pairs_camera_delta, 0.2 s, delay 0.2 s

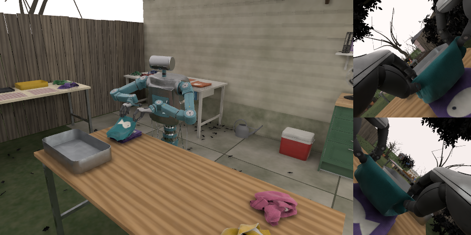R -429 -9 1839, -21 94 -27, -25 -32 -92, 3, tips 17 41 122, 21 59 124, 4 59 124. L -316 21 1760, -52 85 -6, 64 43 64, 3, tips 16 -40 124, 21 -58 125, 5 -58 125. Base. Camera 1576, 2 -94 -34

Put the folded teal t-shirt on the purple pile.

R: position x=+13 y=+19 z=+26 rotation rx=+1.5 ry=+0.2 rz=-0.5 grip=-3 thumb thumb_x=+0 thumb_y=+5 thumb_z=-2 index index_x=+0 index_y=-5 index_z=-2 middle middle_x=+0 middle_y=-1 middle_z=-1 | L: position x=+12 y=+19 z=+25 rotation rx=+0.9 ry=+0.5 rz=-1.3 grip=-3 thumb thumb_x=+0 thumb_y=-10 thumb_z=-3 index index_x=-1 index_y=+8 index_z=-3 middle middle_x=+0 middle_y=+4 middle_z=-2
